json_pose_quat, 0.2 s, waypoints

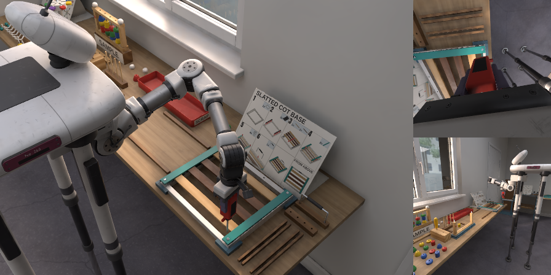R 455 -373 238, 0 -1 -100, -99 -11 0, 42. Base. Camera -158 -944 1310, 49 55 -68, 75 -66 0
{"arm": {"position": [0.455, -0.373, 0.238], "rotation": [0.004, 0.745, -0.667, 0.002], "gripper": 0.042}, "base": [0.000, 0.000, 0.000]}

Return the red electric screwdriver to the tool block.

{"arm": {"position": [0.468, -0.330, 0.251], "rotation": [0.008, 0.768, -0.640, -0.006], "gripper": 0.032}}
